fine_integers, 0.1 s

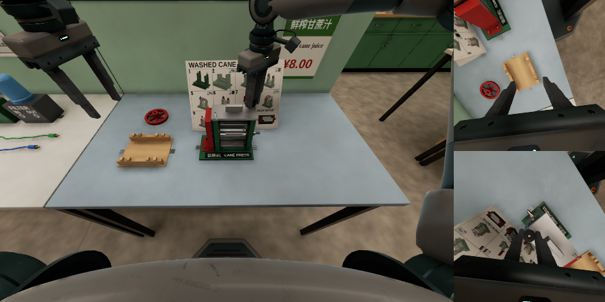R 597 -92 1055, 0 0 -100, -66 76 0, 28. L 479 331 1130, 0 0 -100, -97 26 0, 69. Base. Head 0 52. Camera 130 0 1379, 61 0 -80, 0 -100 0
59716,-9213,105513,10972,-29405,28,2842,47918,33123,112992,19120,-24899,-28,6919,0,0,0,-6,9159

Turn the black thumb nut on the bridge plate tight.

59777,-9128,105626,1895,-31394,72,39,47937,33169,112974,19117,-24898,-27,6919,4,4,3,-6,9159
